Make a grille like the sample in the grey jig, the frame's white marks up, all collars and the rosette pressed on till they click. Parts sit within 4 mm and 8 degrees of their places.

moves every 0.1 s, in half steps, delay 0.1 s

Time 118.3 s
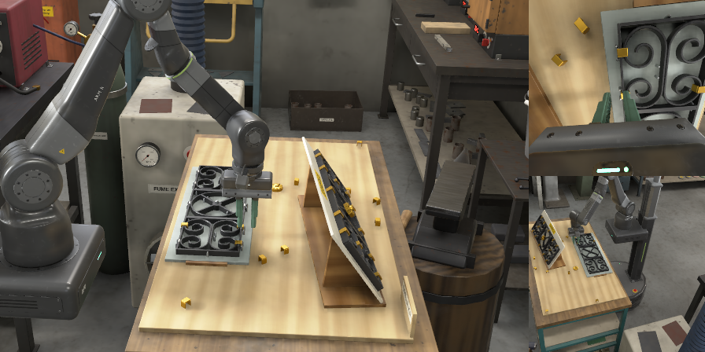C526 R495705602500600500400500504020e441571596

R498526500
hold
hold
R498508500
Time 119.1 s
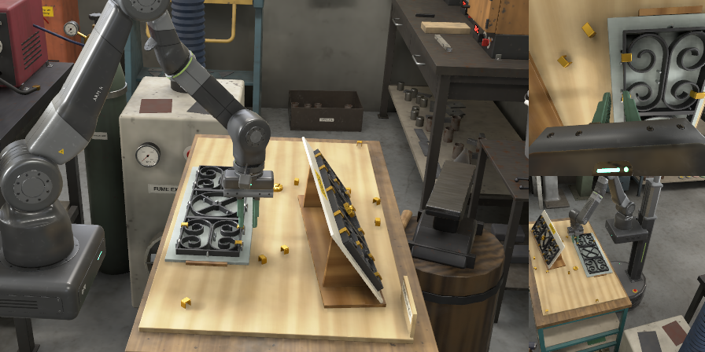C526 R497701595500600499401500490020e440569593

R518490436500464500500
R520498437500464500500
R520500435500464498500
R518504436500464498500
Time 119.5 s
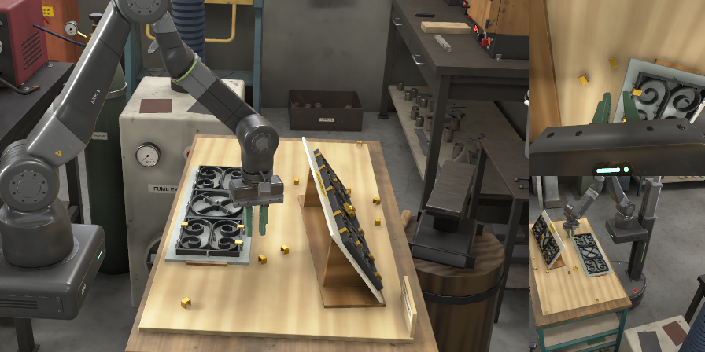C526 R501701583500600500406500466020e443570585

R517508442498466500500
R511514459498476500500
R506518479500486500500
R499512492500492500500
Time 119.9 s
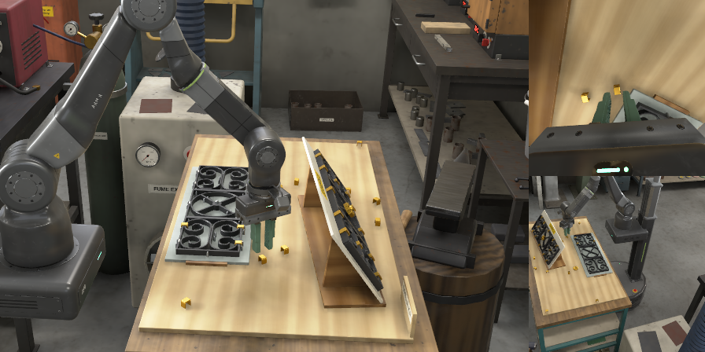C526 R504704574500600500414500449020e448572581

R498504500
hold
hold
hold
R500508500
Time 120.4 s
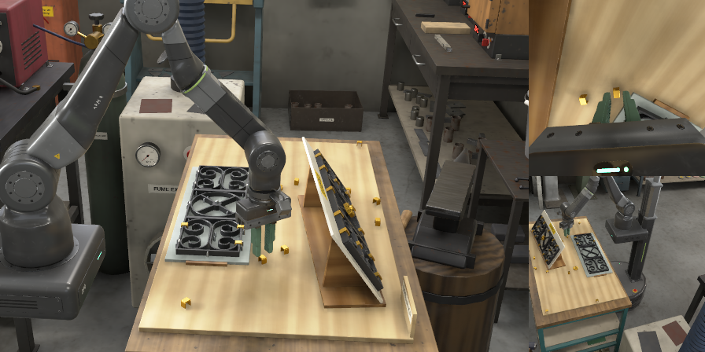C526 R504705573500600500415500447020e448572581

R500514502
R498514502
R496512499
R498506500
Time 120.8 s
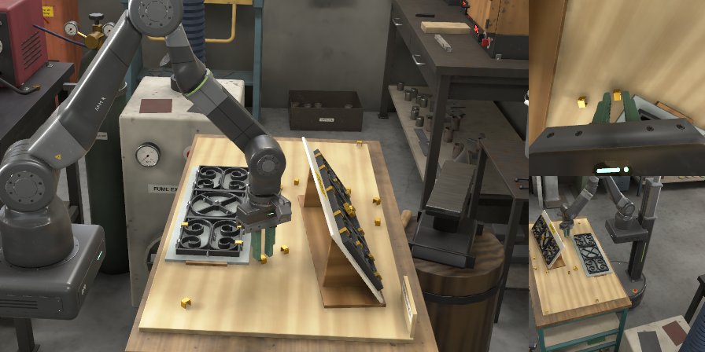C526 R504708574500600500415500447020e450574581

hold
R498498500500498500480
hold
hold
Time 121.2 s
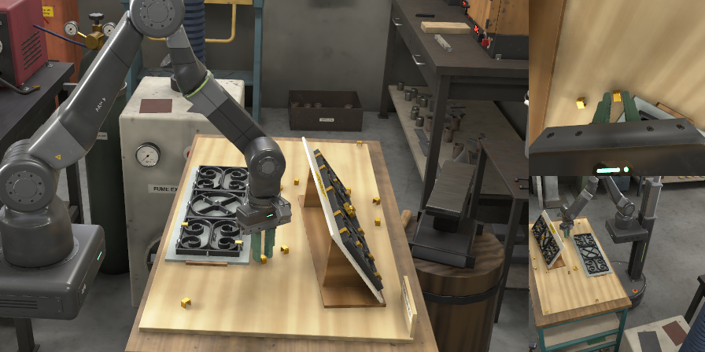C526 R504708574500600500415500447011e450574581

hold
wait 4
R500484500
R496468499
R483458503500490498500
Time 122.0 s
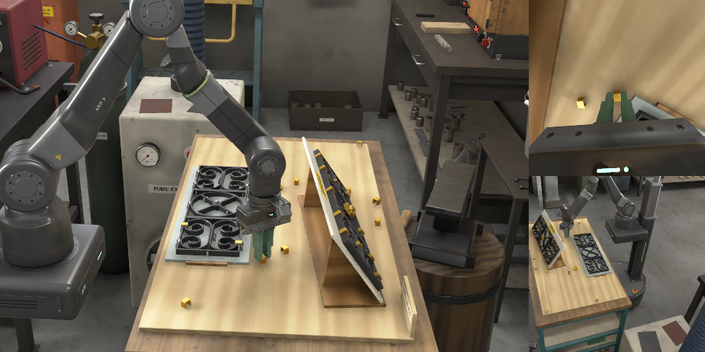C526 R504706574500600500415500447011e448572581

R468458506500476500500
R453468512500468500500
R443484514500466500500
R438494515500466500500
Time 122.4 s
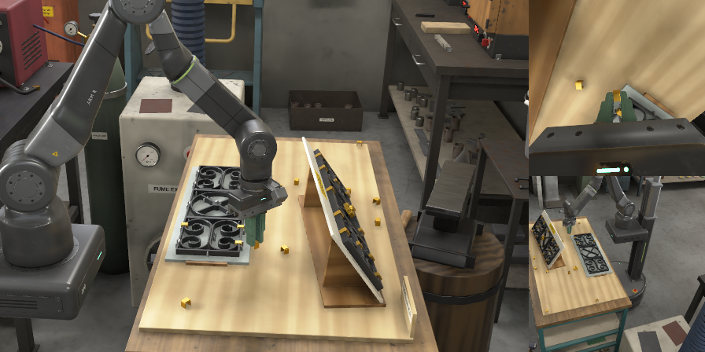C526 R495698576501600500429500430011e438566581

R438498515500464502500
R436500515500464500500
R436498515500466500500
R436498515500466500500
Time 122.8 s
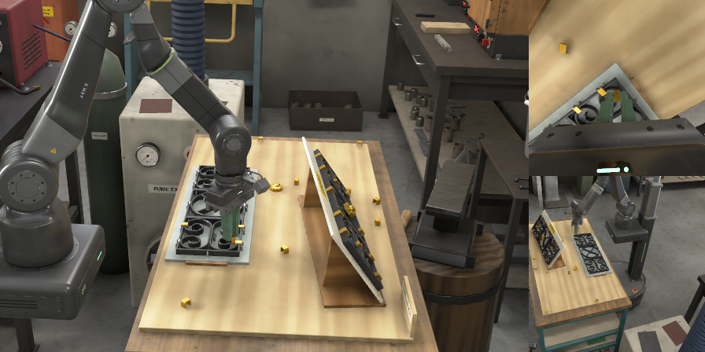C526 R483699579501600500448500415011e430562583

R438500515502464500500
R436500515502464500500
R436500515500466500500
R438502515500466500500
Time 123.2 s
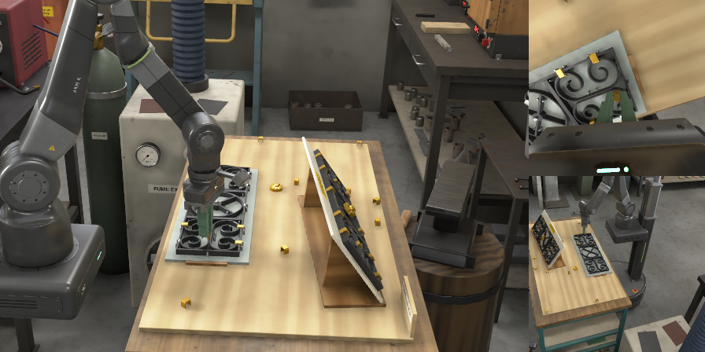C526 R469698583501600500473500404011e422559584

R443504514500466502500
R460510509500476502500
R477514504500486500500
R489510502502492500500
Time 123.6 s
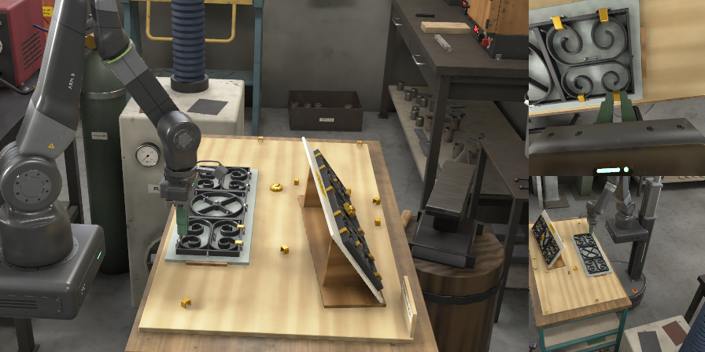C526 R459700585501600500494500400011e419558586

R498504502
R500502498
hold
hold
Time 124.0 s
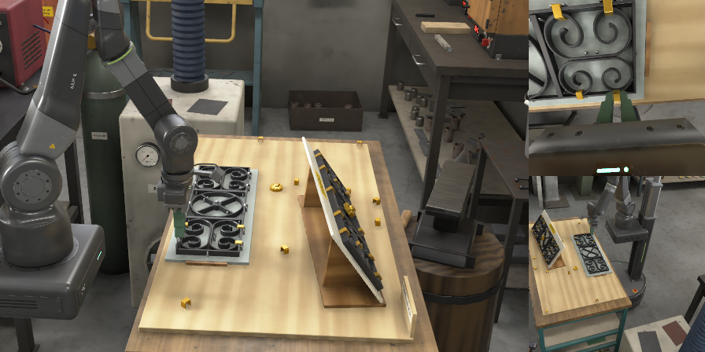C526 R458701585500600501496501400011e420558586

hold
R498506502498500500500
R497512504
R497512504
R498512500
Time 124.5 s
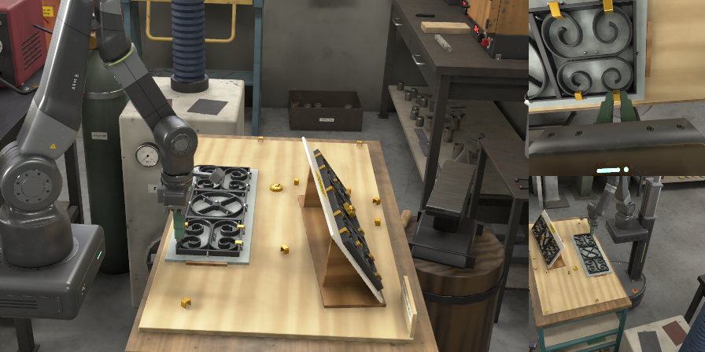C526 R458703586500600500496500400011e422559588

R498512498
R500512498
R500506500
hold
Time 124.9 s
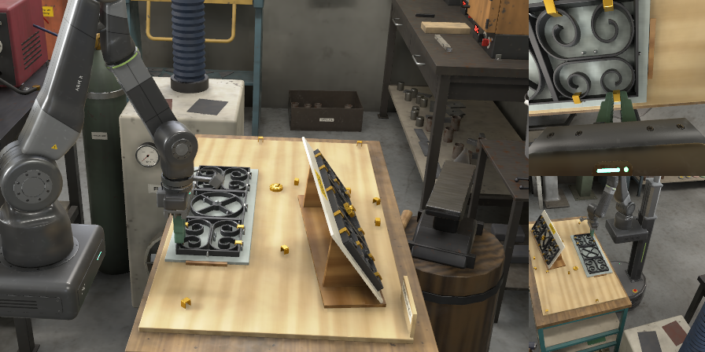C526 R458705586500600500496500400011e425560589

R498502500
hold
R498502500500500500510
R498502500500500500506
hold
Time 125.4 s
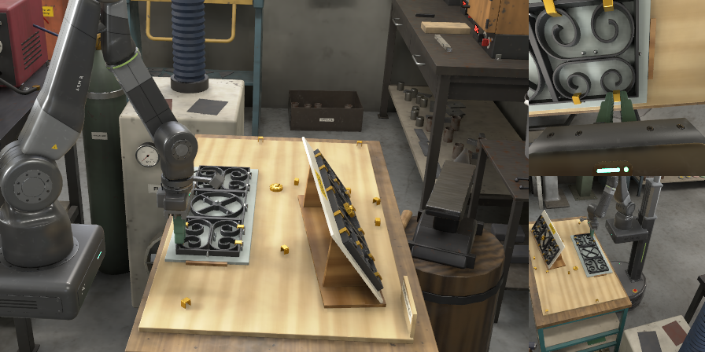C526 R458706586501600500496500400013e425560589

hold
hold
hold
hold
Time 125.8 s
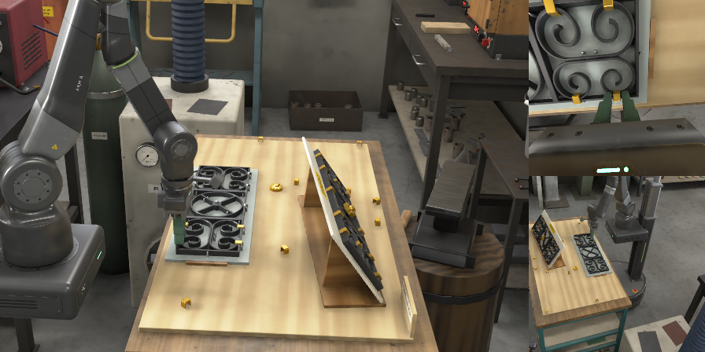C526 R458706586501600500496500400017e425560589

hold
R500490500
R500482498
R498488487
R498498477502500500500
R499506484
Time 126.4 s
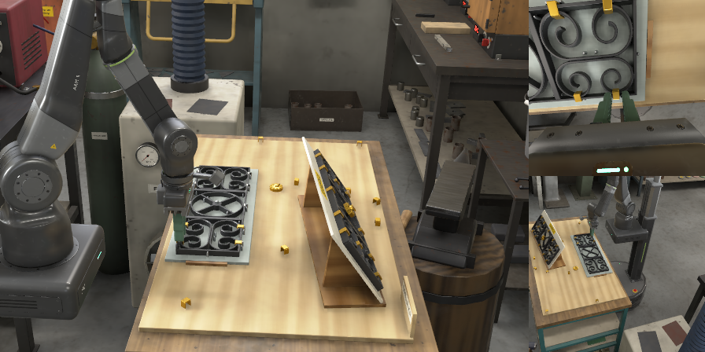C526 R458703584501600500496500400017e423559586

R499514494
R498520500
R498524500
R498526500
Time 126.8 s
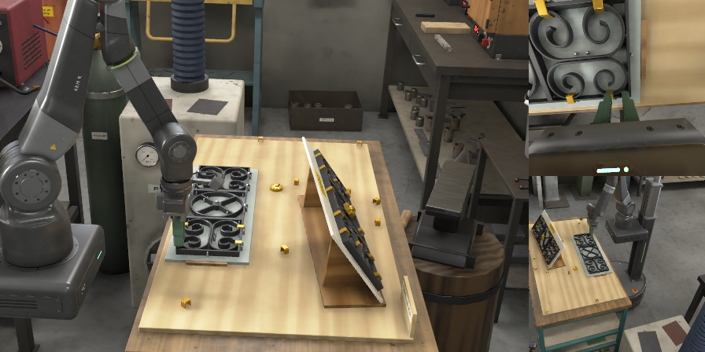C526 R458705583501600501496501400017e425560587

hold
hold
R498508500
R499494494496504501500
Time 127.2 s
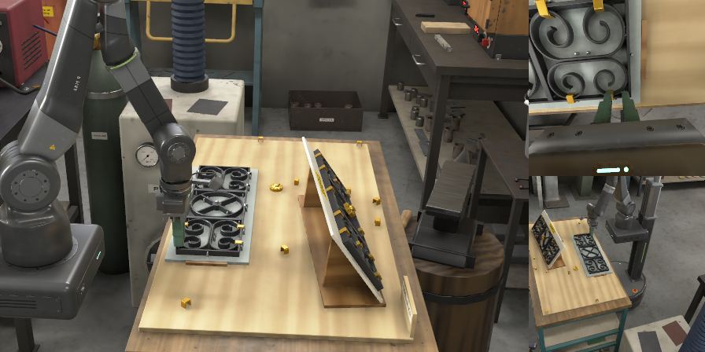C526 R458705583501600502496502400017e425560586

R504480466498514500500
R510474437498526500507
R514482415500534500500
R515492407500536500500
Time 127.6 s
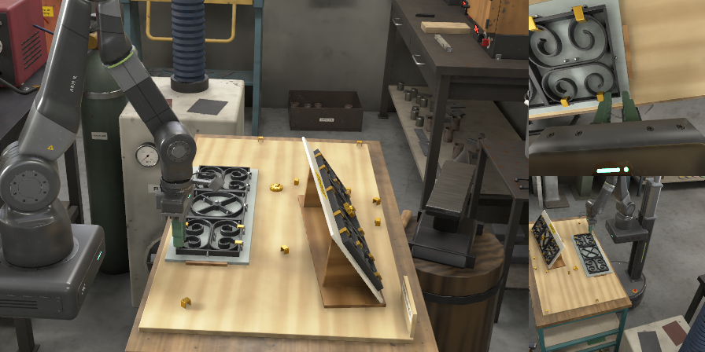C526 R459701574501600500482501402017e422558579

R517498406498538500500
R515500405498538500500
R515500405498536500500
R517500406498536500500
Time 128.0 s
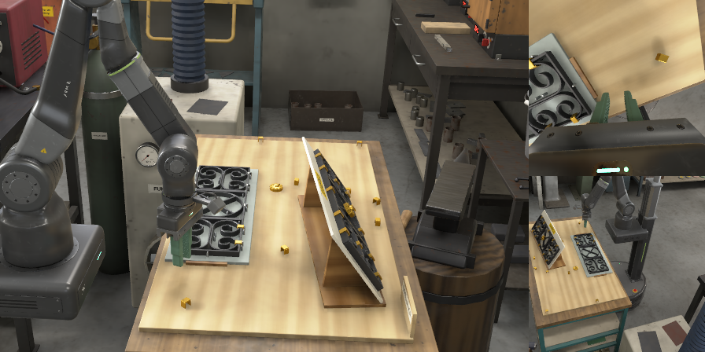C526 R463701553501600501455501411024e426559568

R514504411498536500500
R512510423498532500500
R507516448498522500500
R505518474498512500500
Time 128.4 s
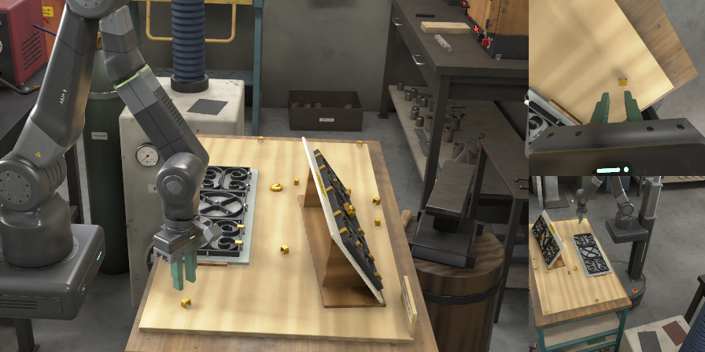C526 R466703535501600500435501424024e431562559

R501512492
R500504500
hold
hold
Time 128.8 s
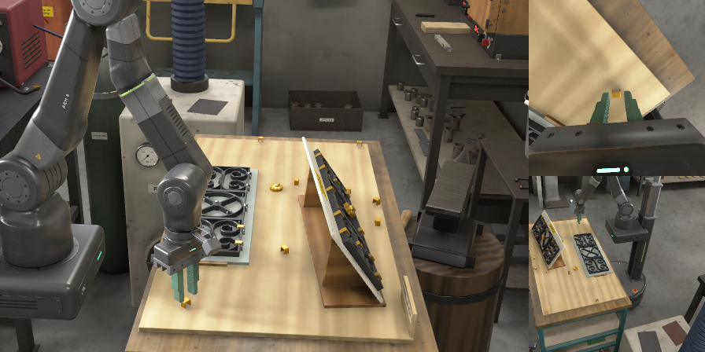C526 R466705533501600500432500427024e433563558

R497508504500502500500
R497516504502502502500
R497516504
R498512502
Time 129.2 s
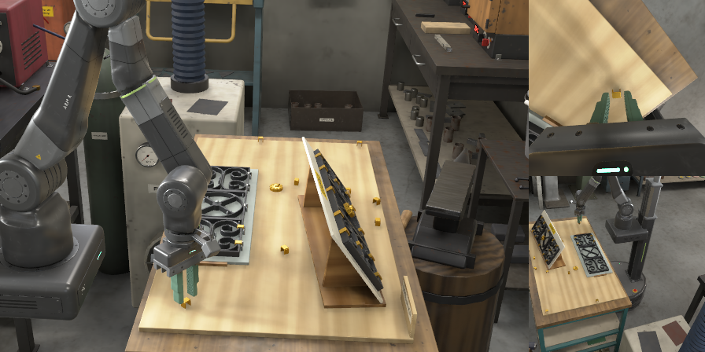C526 R466707533500600500431500427024e436565557

R498506502
hold
hold
R500500500500500500482
hold
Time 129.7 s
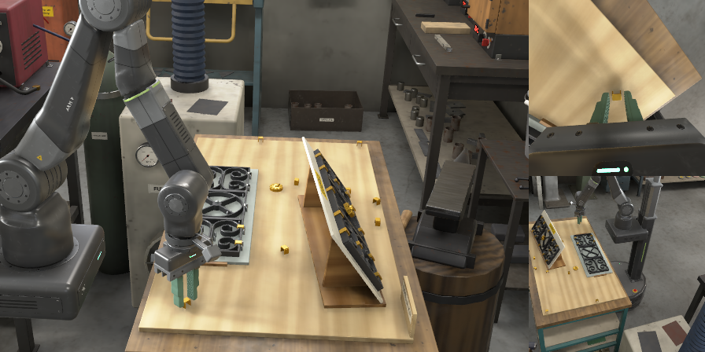C526 R466708533500600500431500427024e437565557

hold
hold
hold
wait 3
R498482502
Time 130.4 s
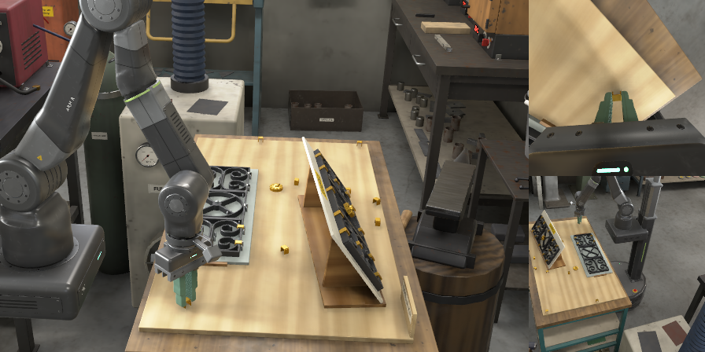C526 R466709533500600500431500427015e437565557

R499464506500502500500
R501454527500512500500
R505456552500524500500
R508472577500532500500
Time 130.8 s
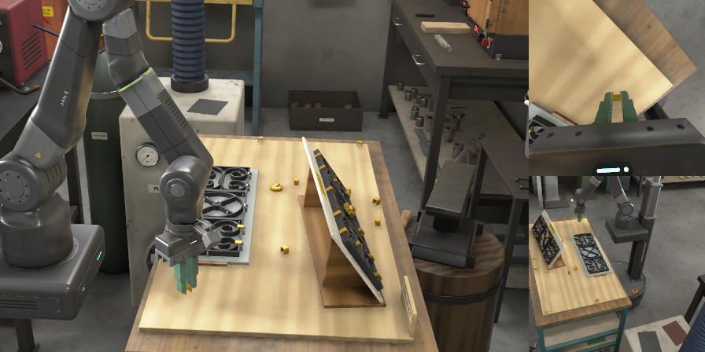C526 R467699541500600500423500436015e428560562

R512490592500536500500
R511498596500538500500
R511498596500538498500
R513500596500538498500
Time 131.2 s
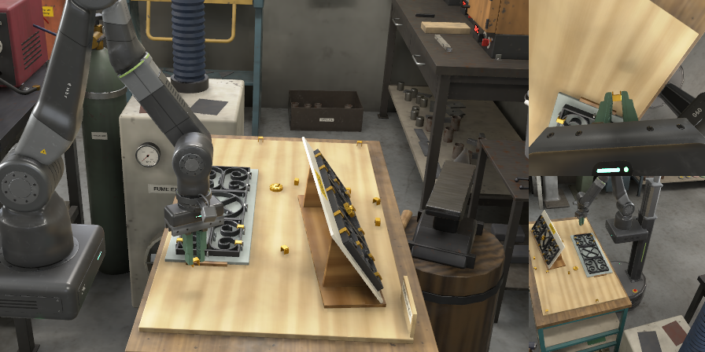C526 R470698560500600499409500458015e426559573

R513500596502538500500
R513500596502538500500
R511500594502538498500
R510504589502536498500
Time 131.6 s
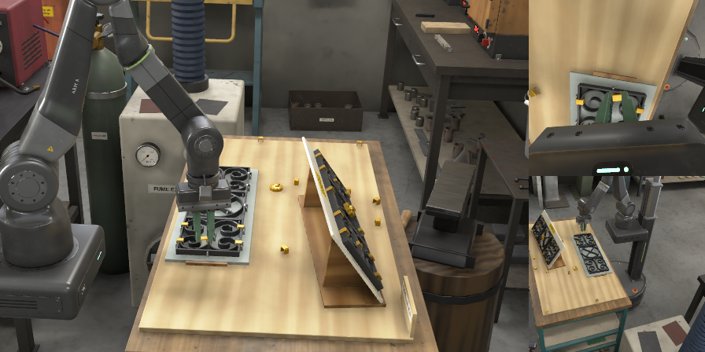C526 R473699581500600499401500486015e426560584

R510506579502532500500
R508512554500522500500
R505516529500512500500
R502510511502506500500
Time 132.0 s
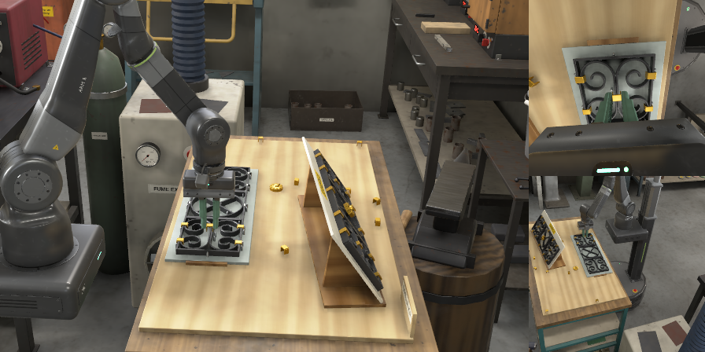C526 R474701593500600499400500503015e428562591

R500504500
hold
R498500500
hold
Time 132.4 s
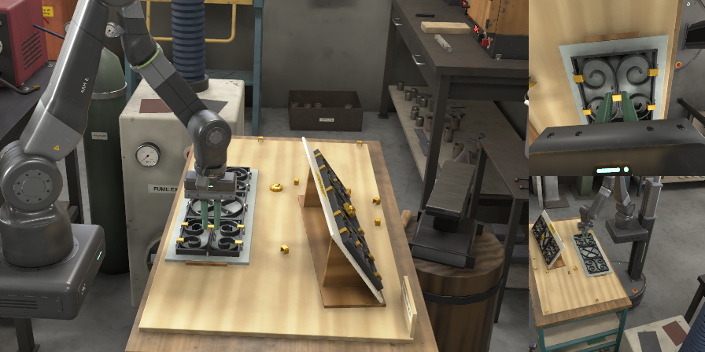C526 R475702594500600499400500504015e429563591

hold
R498504500
R498512500
R498514500
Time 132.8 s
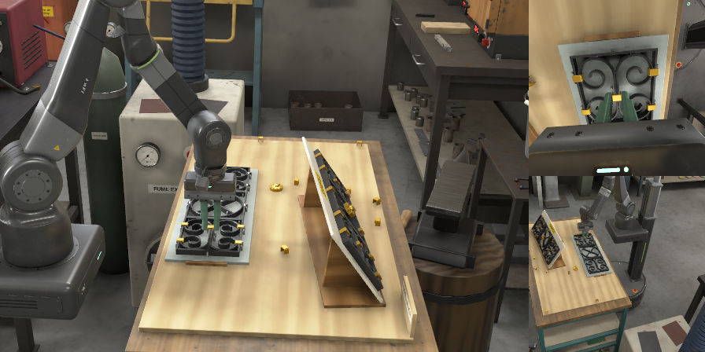C526 R474704594500600499400500504015e430563592

R498512500502500498500
R498512498
R498510498500500500500
R500506500
